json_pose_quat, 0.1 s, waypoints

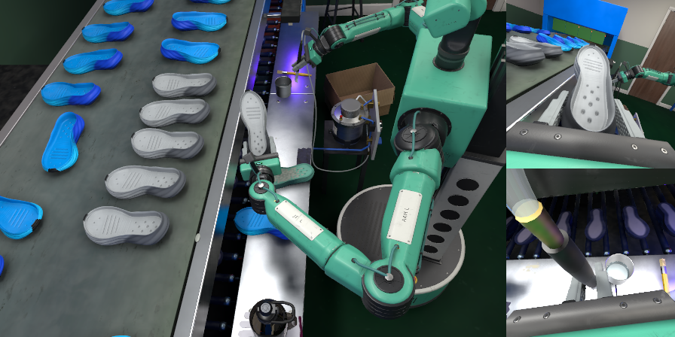R 602 -285 901, 72 29 -63, 39 -92 2, 15. L 509 316 1081, 44 -89 -9, -89 -45 9, 69. Base. Camera 151 981 1920, 32 -53 -78, -92 -38 -11
{"right": {"position": [0.602, -0.285, 0.901], "rotation": [0.076, -0.885, -0.183, -0.421], "gripper": 0.015}, "left": {"position": [0.509, 0.316, 1.081], "rotation": [0.383, 0.645, -0.361, 0.554], "gripper": 0.069}, "base": [0.000, 0.000, 0.000]}

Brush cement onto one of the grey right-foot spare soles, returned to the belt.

{"right": {"position": [0.602, -0.285, 0.902], "rotation": [0.077, -0.886, -0.181, -0.420], "gripper": 0.000}, "left": {"position": [0.497, 0.256, 1.051], "rotation": [0.445, 0.588, -0.413, 0.534], "gripper": 0.064}}
